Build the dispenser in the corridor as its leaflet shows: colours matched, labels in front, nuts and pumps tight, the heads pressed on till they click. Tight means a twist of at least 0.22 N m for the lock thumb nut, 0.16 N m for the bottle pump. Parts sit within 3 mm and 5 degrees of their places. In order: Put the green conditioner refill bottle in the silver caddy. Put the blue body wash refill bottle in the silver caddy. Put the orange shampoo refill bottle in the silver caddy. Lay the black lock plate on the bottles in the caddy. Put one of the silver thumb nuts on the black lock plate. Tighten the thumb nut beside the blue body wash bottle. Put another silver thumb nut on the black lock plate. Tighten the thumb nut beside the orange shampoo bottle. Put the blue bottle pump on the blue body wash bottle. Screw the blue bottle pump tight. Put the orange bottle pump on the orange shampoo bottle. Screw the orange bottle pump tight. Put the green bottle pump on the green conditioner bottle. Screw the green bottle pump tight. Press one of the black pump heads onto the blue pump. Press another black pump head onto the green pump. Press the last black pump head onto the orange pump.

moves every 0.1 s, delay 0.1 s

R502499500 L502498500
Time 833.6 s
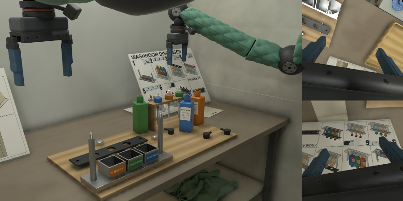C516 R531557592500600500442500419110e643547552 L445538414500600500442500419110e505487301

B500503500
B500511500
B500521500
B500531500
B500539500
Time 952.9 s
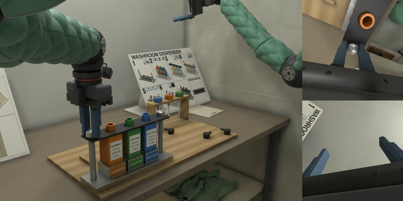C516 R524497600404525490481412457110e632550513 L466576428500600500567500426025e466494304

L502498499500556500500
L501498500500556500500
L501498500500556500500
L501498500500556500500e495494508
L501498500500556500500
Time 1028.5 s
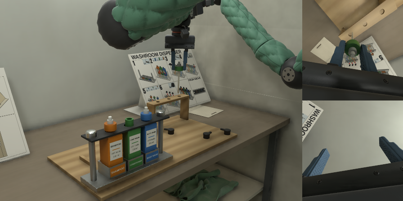C516 R524498600404525490481412457110e632551513 L528555546500600501400500507032e487508425

L478491446499465500500
L479492446499463500500e485515457
L478493447500460500500e486515455
L479492449500460500500e483505456
L479493448499458499500e481499455
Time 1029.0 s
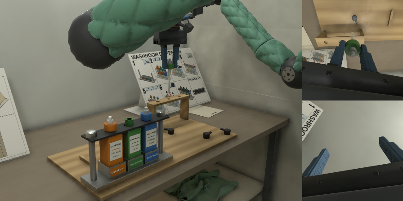C516 R524497600404525490481412457110e632551513 L517550520500600501415500448032e478515401

L478491448499458500500e478490455
L478492448500457500500e480490454
L477491447500456500500e485496451
L479492448500458499500e488497451
L479492447499458499500e486488450
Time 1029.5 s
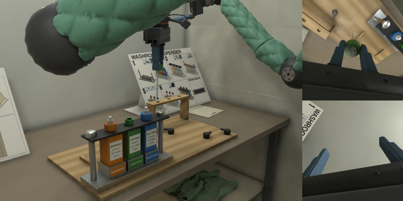C516 R524498600404525490481412457110e632551513 L506546494499600500474500403032e468513375

L479491449500459500500e489488451
L479491448500461500500e494494450
L480492448499463500500e498498450
L479492449499466500500e500496450
L479495449500468500500e502493449
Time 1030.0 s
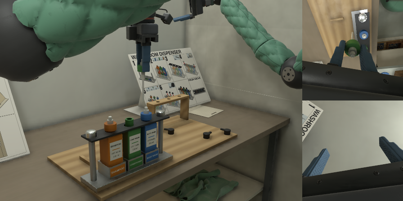C516 R524498600404525490481412457110e632551513 L496543467500600500543500410032e463509347

L481501453500472500500e503492451
L488510468500481500500
L495516485499489500500
L500513497
hold
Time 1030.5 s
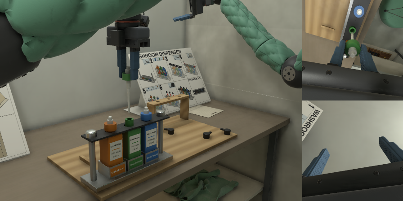C516 R524497599404525490481412457110e632551513 L488545448500600500576500435032e465506325

hold
hold
hold
hold
L502498500
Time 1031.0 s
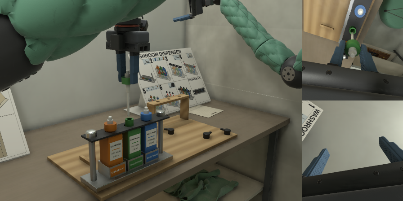C516 R524498600404525490481412457110e632551513 L487547448500600500577500436032e466506325

L503498501
hold
hold
hold
hold
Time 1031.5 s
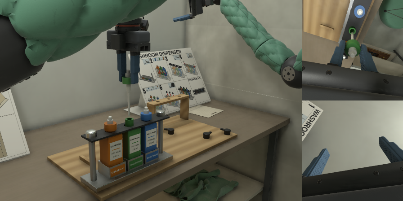C516 R524498600404525490481412457110e632551513 L488547448500600500577500436032e465506325

L501506500501500500500
L501516500
L502528500
L502537500
L502540501
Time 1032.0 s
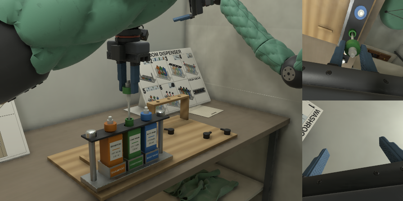C516 R524497600404525490481412457110e632551513 L488555448500600500577500436032e467509324

L502539500
L502530500e505510503
L501520499
L501511500
L501508500500503500500
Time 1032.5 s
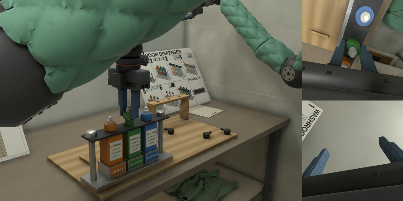C516 R524497600404525490481412457110e632551513 L488572448500600500577500436032e470514323

L502504500501522500500
L501501500501542500500
L501499500501553501500e489485508
L501499500500553501500
L501499500500500500500
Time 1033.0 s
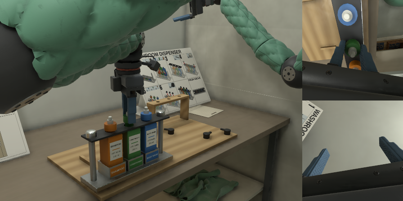C516 R524497600404525490481412457110e632551513 L488574448500600500529500404032e468511323

hold
hold
hold
hold
L502499500500503500500
L502499500500521500500
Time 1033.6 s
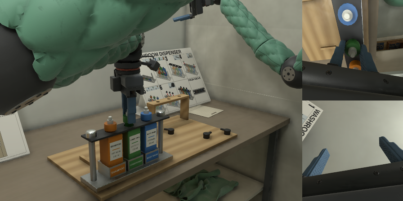C516 R524497600404525490481412457110e632551513 L488574448501600501538500408032e468511323

L502499500501541501500
L501499500501553501500e491485508
L501499500501555500500
L501499500501554500500
L502499501501555500500
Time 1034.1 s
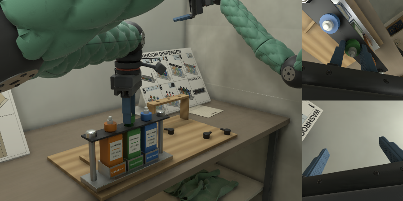C516 R524497600404525490481412457110e632551513 L488574448501600500473500404032e465505324

L502499501501555500500e492488509
L502499501501555500500
L502499501501554500500
L502499500501555500500
L502499500501555500500e494489507
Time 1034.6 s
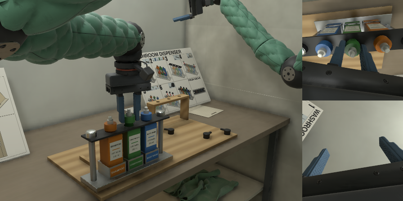C516 R524498600404525490481412457110e632551513 L488574448501600500405501467032e462499326

L502499500501554500500
L502499500501555500500
L502500500501554499500
L502499500501555499500e494489509
L502499500501555500500
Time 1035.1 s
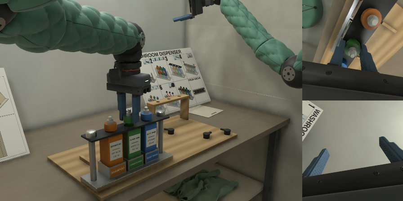C516 R524498600404525490481412457110e632551513 L488574448501600501420500559032e459493328

L502500500501554500500
L502499500500554501500
L501499500501554501500e495489511
L501500500501554500500
L501500500501554500500
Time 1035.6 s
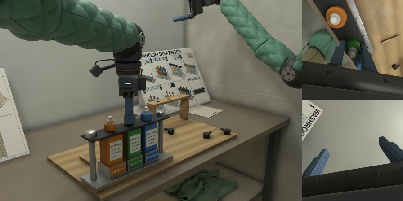C516 R524497600404525490481412457110e632551513 L488574448501600500503500600032e456487330

L502499500501554501500
L502499500501554500500
L502500501501554500500
L502499501501555500500e496491510
L502499500501551500500
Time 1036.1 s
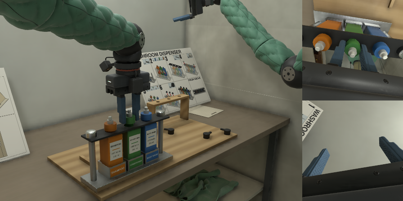C516 R524498600404525490481412457110e632551513 L488574448501600499584500554032e454482332

L502499500501533499500
hold
hold
hold
L502499500501500499514
L502499500501500499509
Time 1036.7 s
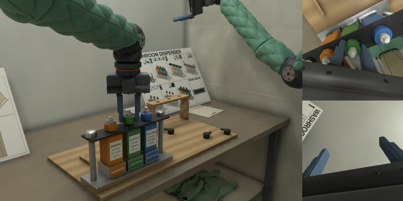C516 R524497600404525490481412457110e632551513 L488574448500600500600500509032e453479333

hold
L501499500500500500500
hold
hold
L502498500500488500500
L502498499500467500500
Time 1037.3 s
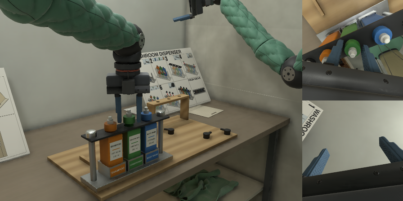C516 R524498600404525490481412457110e632551513 L488574448501600500600499509041e453479333

L502499499499452500500e502509503
L501499500499446500500
L502498501500445500500
L502499500500445500500
L502498500499444500500
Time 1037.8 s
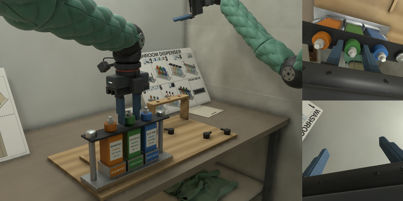C516 R524497600404525490481412457110e632551513 L488574448501600500565499576041e455483331

L501498500499444500500e503512502
L501499500500445500500
L501499500500445500500
L502499500499445500500
L502498500499445500500e504512503
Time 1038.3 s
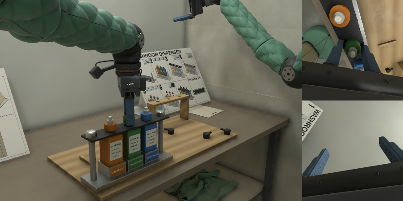C516 R524498600404525490481412457110e632551513 L488574448501600501472500596041e457489329

L502499500500445500500
L501498500500445500500
L502499499499446500500
L501498500499444500500e505514502
L501499500500445500500
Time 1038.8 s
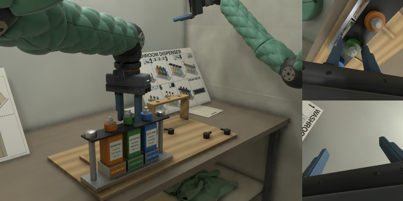C516 R524497600404525490481412457110e632551513 L488574448501600501405501531041e460495327

L501498500500444500500
L502499499499445500500e506515502
L502498500500445500500
L502499500500445500500e506514503
L502499500500445500500
